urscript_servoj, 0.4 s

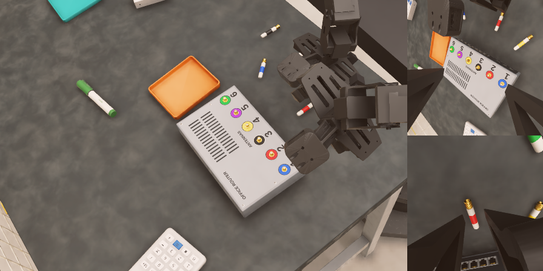R joints 59 33 85 -15 54 65, 358 -57 43, 26 2 -96, -4 100 0, 22. L joints 39 26 70 27 58 38, 455 45 209, 10 -58 -80, -11 80 -59, 66. Camera 708 358 916, -11 -48 -87, -83 53 -18
servoj([1.0326, 0.5705, 1.4871, -0.2692, 0.9503, 1.1315]) # right
rq_move(170) # right
servoj([0.6850, 0.4538, 1.2206, 0.4768, 1.0140, 0.6709]) # left
rq_move(0) # left

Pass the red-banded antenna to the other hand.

servoj([1.0207, 0.6054, 1.5079, -0.2727, 0.9036, 1.1448]) # right
rq_move(169) # right
